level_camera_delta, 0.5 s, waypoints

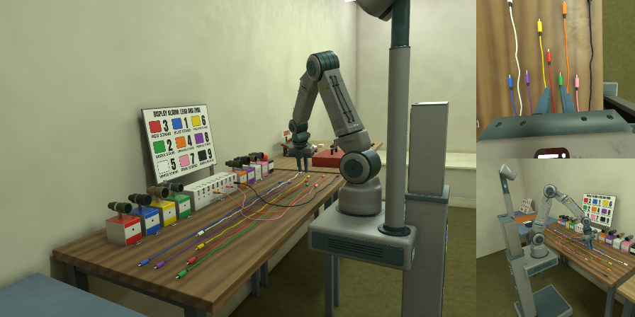R 292 354 1560, 12 97 22, 87 0 -49, 20. Base. Camera 440, -1 18 98, 100 5 0

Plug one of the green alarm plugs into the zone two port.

R518522506500505500500 B500500500
